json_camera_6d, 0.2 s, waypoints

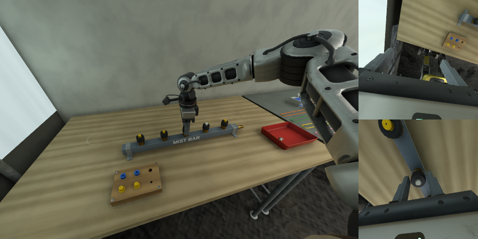R 31 42 538, 0 82 57, -8 -56 82, 40. L -398 -37 129, 0 82 57, 94 -20 29, 110. Base. Head -20 34. Camera 416, 0 -82 -57
{"right": {"position": [0.031, 0.042, 0.538], "rotation": [-0.997, 0.042, -0.068, -0.080, -0.565, 0.821], "gripper": 0.040}, "left": {"position": [-0.398, -0.037, 0.129], "rotation": [-0.346, -0.532, 0.773, 0.938, -0.196, 0.285], "gripper": 0.110}, "base": [0.000, 0.000, 0.000], "head": [-0.352, 0.602]}

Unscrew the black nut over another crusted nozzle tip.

{"right": {"position": [0.031, 0.042, 0.538], "rotation": [-0.977, -0.125, 0.175, 0.215, -0.554, 0.805], "gripper": 0.040}, "left": {"position": [-0.398, -0.037, 0.129], "rotation": [-0.346, -0.532, 0.773, 0.938, -0.196, 0.285], "gripper": 0.110}, "base": [0.000, 0.000, 0.000], "head": [-0.351, 0.602]}
